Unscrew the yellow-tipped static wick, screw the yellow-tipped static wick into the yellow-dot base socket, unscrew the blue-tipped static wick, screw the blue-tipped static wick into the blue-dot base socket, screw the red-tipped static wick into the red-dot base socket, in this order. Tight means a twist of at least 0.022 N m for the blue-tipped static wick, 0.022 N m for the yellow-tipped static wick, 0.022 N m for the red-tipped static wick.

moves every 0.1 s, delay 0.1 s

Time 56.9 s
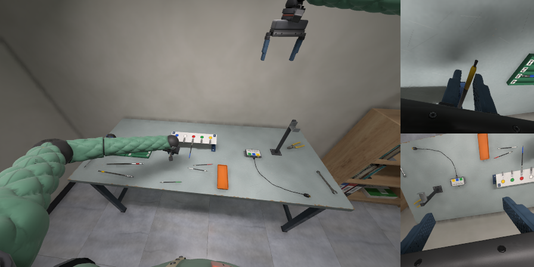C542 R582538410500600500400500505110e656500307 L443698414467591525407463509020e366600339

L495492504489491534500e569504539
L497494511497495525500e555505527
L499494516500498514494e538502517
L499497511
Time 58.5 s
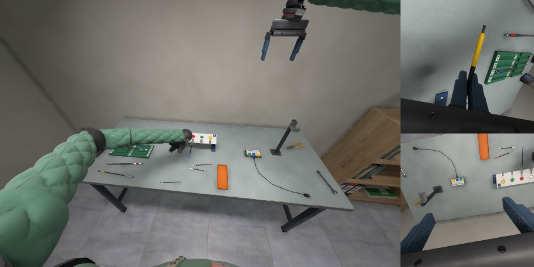C542 R582538409500600500400500505110e656501306 L443697419446584506417445509005e376600345

L505501499498500475500e478505485
L506501498497500474500e478507483
R500498498 L507500498497499473500e479509482
L507500498497499472500e481512481
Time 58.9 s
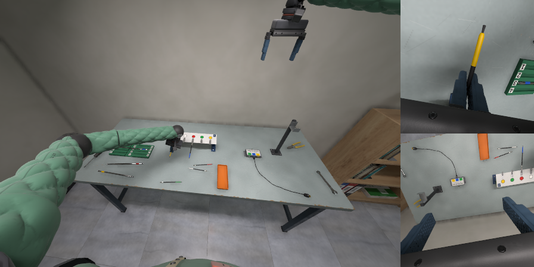C542 R582538409500600500400500505110e656501306 L445698419478597503403478511005e365602337

L507499498497500471500
L507498499497500471500
L507497499497499470500
L507496499497499470500
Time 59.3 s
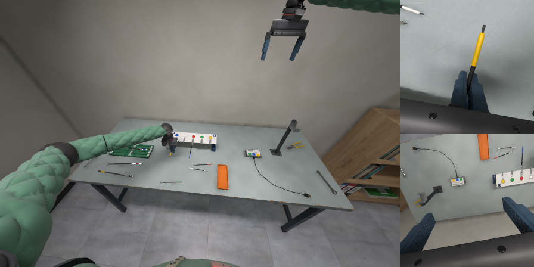C542 R582538409500600500400500505110e656501306 L449698418519598498402519511005e356607327

L507495499497499470500
L507495499497500470500
L506495499497500471500e505527485
L506494499497500472500e510529488
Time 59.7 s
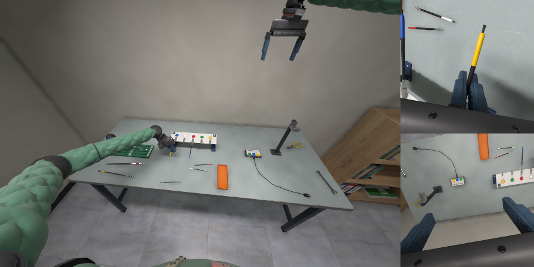C542 R582538409500600500400500505110e656501307 L452697418557582493419557509005e353617318

L505493499498499472500e513532488
L505493499498499473500e517534490
L504493499498500474500e521532493
L503494499498500476500
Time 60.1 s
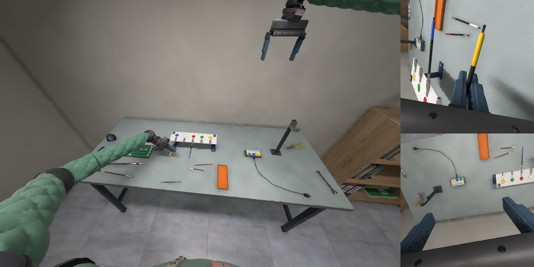C542 R582538410500600500400500505110e656501307 L454694418583554491446584506005e356628312

L503494499498500478500
L502494498497500480500
L502494498498500483500
L501496497499500490500
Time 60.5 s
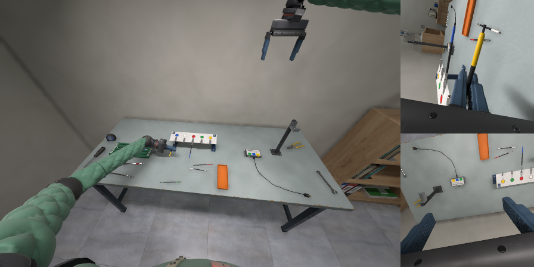C542 R582538410500600500400500505110e656501307 L454692418596526489474596503005e362638309

R500499498 L501498495
hold
hold
hold
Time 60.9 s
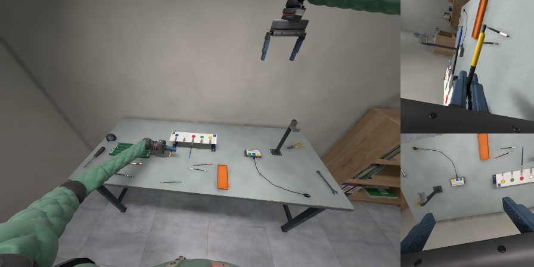C542 R582538409500600500400500505110e656501306 L454692417597521489480598503005e363639308

hold
L499498491
L498498481
L496497468e484499483
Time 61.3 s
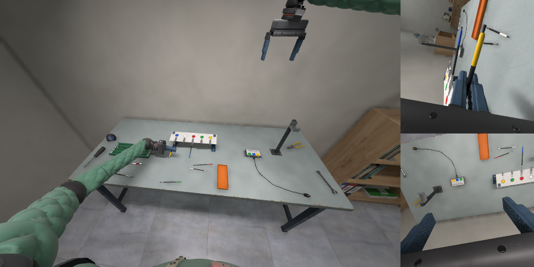C542 R582538409500600500400500505110e656501306 L454692415597521489479598503005e360639305

L497494458500500500500e478497476
L497490448500500501500e471494470
L501486442501500503500e469490467
L508482443501500505500e469484472
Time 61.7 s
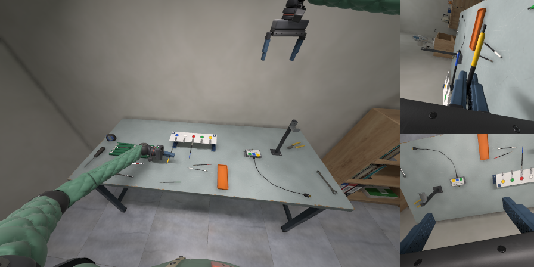C542 R582538409500600500400500505110e656501306 L453690400597522490478598502005e350637295

L518478446501500507500
L530478455501500509500
L541479463501500510500
L550483471501500511500
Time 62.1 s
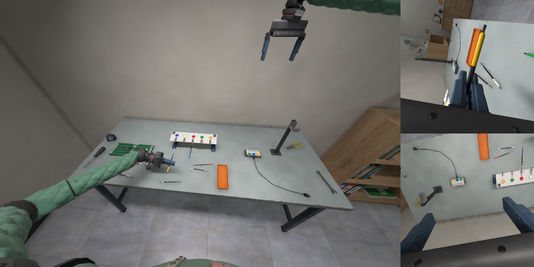C542 R582538410500600500400500505110e656501308 L462682377594533491467594504005e337628285

R502499499 L556487478502500511500e510493528
L558494485502500511500e519498537
L559500490501500511500e527503542
L560506497501500511500e536507546
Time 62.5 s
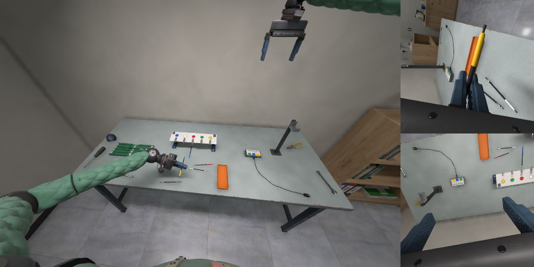C542 R582538410500600500400500505110e656501308 L481678369589546492455589506005e339625293

R500498498 L558511504502500511500e542509546
L555518513502500511500e549512547
R499499498 L547522522501499510500e551512544
L539524534501499509500e552510541
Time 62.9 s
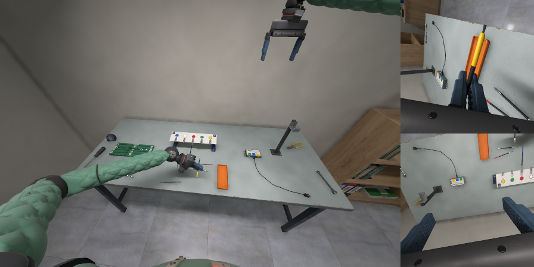C542 R582538410500600500400500505110e655501307 L508684372580560493440580507005e359629315

L529523544501499508500
L520519552501499506500
L512513554
L506507547501499502500
